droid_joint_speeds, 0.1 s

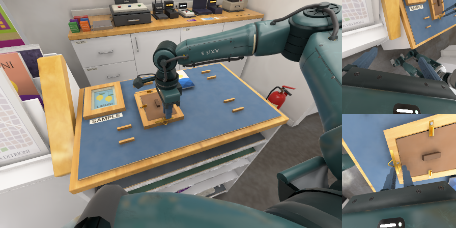R joints 102 35 -111 99 -81 75 -29, 467 -145 53, 0 1 -100, 100 -1 0, 18. L joints 11 71 18 104 108 -101 -11, 385 389 184, 21 -55 -81, -57 -74 36, 110. Torso joints 411. Base. Head -20 46. Camera 105 -27 440, 65 -24 -72, -34 -94 0

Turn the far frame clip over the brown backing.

[-0.04, -0.02, -0.01, -0.02, -0.02, -0.02, 0.00, 1.00, 0.00, 0.00, 0.00, 0.00, 0.00, 0.00, 0.00, 0.00, 0.000, 0.000, 0.000, 0.00, 0.00, 0.00]
